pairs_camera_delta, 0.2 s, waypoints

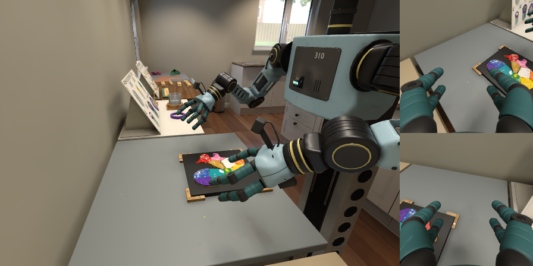R -52 -54 811, -72 69 -11, -47 -36 81, 89, tips 19 -53 131, 19 53 131, -19 52 131, -19 -53 131. L 65 94 443, -71 35 60, 50 -35 79, 80, tips 19 48 131, 19 -48 131, -19 -48 131, -19 48 131. Base. Camera 422, 1 -91 -41

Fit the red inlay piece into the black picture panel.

R: position x=+8 y=-23 z=+36 rotation rx=-0.2 ry=-10.2 rz=-4.1 grip=+1 thumb thumb_x=+0 thumb_y=+0 thumb_z=+0 index index_x=+0 index_y=+0 index_z=+0 middle middle_x=+0 middle_y=+0 middle_z=+0 ring ring_x=+0 ring_y=-1 ring_z=+0 | L: position x=+0 y=+0 z=+0 rotation rx=-0.1 ry=+0.0 rz=+0.0 grip=+1 thumb thumb_x=+0 thumb_y=+0 thumb_z=+0 index index_x=+0 index_y=+0 index_z=+0 middle middle_x=+0 middle_y=+0 middle_z=+0 ring ring_x=+0 ring_y=+0 ring_z=+0 | base forward=+0 left=+0 turn_left=+0.0
